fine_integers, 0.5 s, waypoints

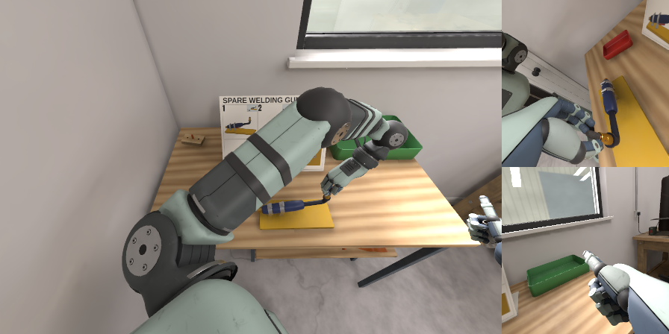R 596 -64 1070, 9 86 -51, 100 -6 7, 0, tips 55 80 67, 19 34 50, 5 31 48, -10 29 45. L 497 175 1009, 1 0 -100, 97 -22 1, 19, tips 12 -24 105, 20 -55 105, 5 -55 105, -8 -34 55. Base. Head 52 49. Camera 104 60 1488, 41 52 -75, 78 -62 0
59642,-6380,107013,-16373,-15992,-10057,0,5471,8003,6737,1921,3379,4965,453,3067,4811,-967,2863,4492,49714,17538,100863,24499,19547,138,1872,1246,-2364,10450,1966,-5502,10490,475,-5490,10485,-832,-3393,5530,0,0,0,8998,8490

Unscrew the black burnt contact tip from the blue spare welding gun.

59646,-6372,107030,-16389,-16008,-10044,0,5409,8033,6746,1965,3740,4721,440,3550,4500,-988,3099,4150,49703,17496,100802,24328,19777,131,918,1246,-2864,10450,1966,-5102,10490,575,-5090,10485,-830,-3395,5507,3,-3,2,8992,8489
